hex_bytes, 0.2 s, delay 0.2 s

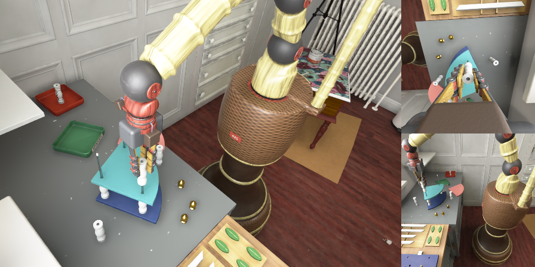R -75 604 462, -1 100 0, -67 0 -74, 22. Base. Camera 1628, 10 70 71, 99 -14 0

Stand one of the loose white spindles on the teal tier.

8028008F8800800800FFF800800800
